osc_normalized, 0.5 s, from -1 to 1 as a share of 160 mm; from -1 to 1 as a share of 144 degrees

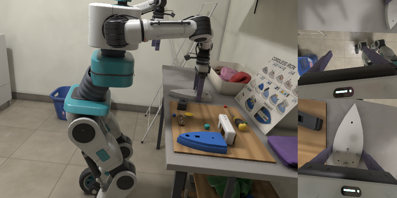R 493 31 26, 0 -1 -100, 18 98 -1, 112. L 300 355 211, 0 0 -100, 0 -100 0, 128. Base. Camera 24 -1151 451, 16 92 -36, 99 -14 10

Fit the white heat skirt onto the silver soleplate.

[0.000, 0.002, -0.005, 0.000, 0.000, 0.000, -0.90, 0.000, 0.000, 0.000, 0.000, 0.000, 0.000, -1.00, 0.000, 0.000, 0.000]
